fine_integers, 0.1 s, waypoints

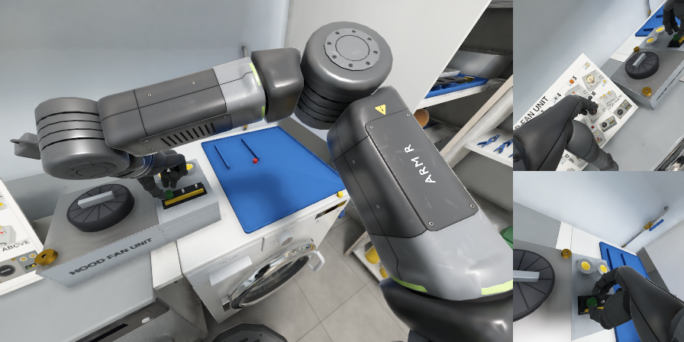R 461 67 138, 0 0 -100, 93 -37 0, 20, tips 15 29 124, 24 64 125, 6 64 125, -10 40 66, -22 39 59. L 331 422 204, 0 0 -100, -100 9 0, 96, tips 15 12 123, 21 -106 124, 4 -106 125, -13 -107 122, -28 -104 102. Base. Head -20 35. Camera 141 -27 446, 69 -28 -67, -34 -94 5
46126,6690,13822,-25966,-17631,-11,2009,1543,2905,12401,2390,6381,12515,586,6447,12488,-991,3981,6559,-2171,3910,5904,33115,42181,20423,21172,-23205,21,9600,1506,1200,12308,2108,-10566,12423,399,-10620,12530,-1252,-10691,12154,-2812,-10437,10222,0,0,0,-3503,6103

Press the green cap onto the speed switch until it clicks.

46146,6622,12593,-26028,-17493,17,2023,1536,2896,12402,2435,6382,12471,583,6455,12486,-992,3986,6542,-2149,3915,5906,33161,42186,20386,21258,-23125,91,9600,1506,1200,12308,2108,-10564,12424,399,-10618,12530,-1252,-10691,12154,-2813,-10437,10222,-18,73,2,-3411,6110
